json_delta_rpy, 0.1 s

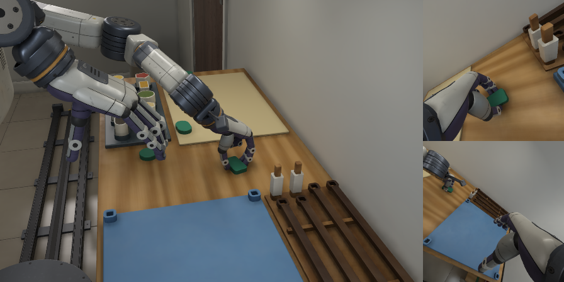R 371 -414 273, 0 0 -100, 100 0 0, 96, tips 15 -12 123, 21 106 124, 4 106 125, -13 107 122, -28 104 102. L 635 -110 15, 1 0 -100, -96 -26 -1, 31, tips 15 -23 125, 24 -69 125, 7 -69 126, -10 -40 66, -21 -39 59. Base. Camera 397 -931 582, 18 84 -51, 98 -21 -1

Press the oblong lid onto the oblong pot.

{"left": {"position": {"x": -0.1, "y": -0.2, "z": 3.1}, "grip": 0.15, "thumb": {"thumb_x": 0.6, "thumb_y": -5.5, "thumb_z": -3.8}, "index": {"index_x": -0.5, "index_y": 2.8, "index_z": -1.1}, "middle": {"middle_x": 0.0, "middle_y": 2.9, "middle_z": -1.4}, "ring": {"ring_x": 0.0, "ring_y": 0.0, "ring_z": -1.3}}}
